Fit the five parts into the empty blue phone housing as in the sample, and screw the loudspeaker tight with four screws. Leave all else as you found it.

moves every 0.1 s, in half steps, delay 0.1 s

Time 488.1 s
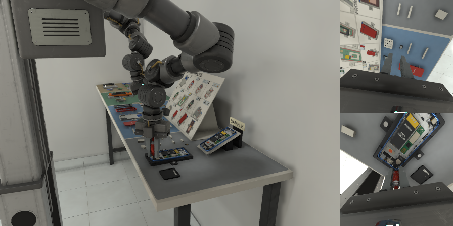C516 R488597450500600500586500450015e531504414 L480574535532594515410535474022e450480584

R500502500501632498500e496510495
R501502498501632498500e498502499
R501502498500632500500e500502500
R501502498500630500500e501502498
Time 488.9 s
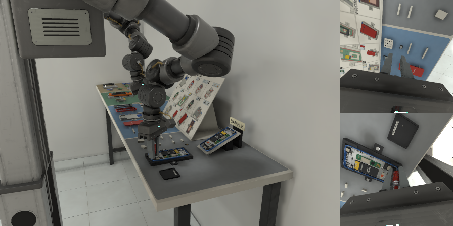C516 R488597450500600500432500426015e530506413 L480574535532594515410535475022e450480584

R498502499500630500500e500502500
R500502500500630500500e499500502
R500502500500632500500e499504497
R500502500502632501500
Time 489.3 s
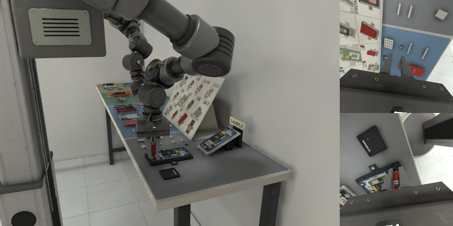C516 R488597450500600500400500506015e530506413 L480574535532594515410535475022e450480584

R500502500502624501500e496518488
R500502500500582500500
hold
hold
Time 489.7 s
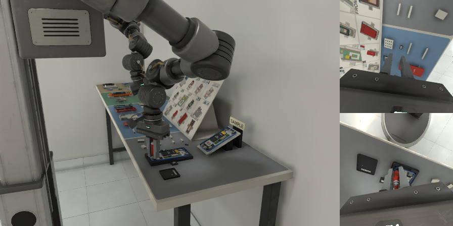C516 R488597450500600500420500561015e530508411 L480574535532594515410535475022e450480584

hold
hold
R500498500
R500496500500492500500
R500496500500450500500e505482510
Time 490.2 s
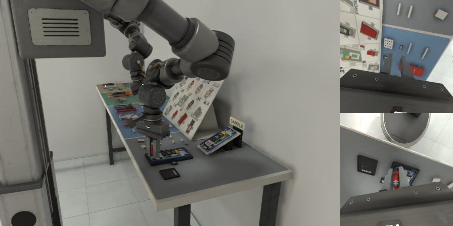C516 R488597450500600500420500560015e530508411 L480574535532594515410535475022e450480584

R498496499500404500500
R500498500500376500500
R500500500500370500500e506464525
R500500500500368500500
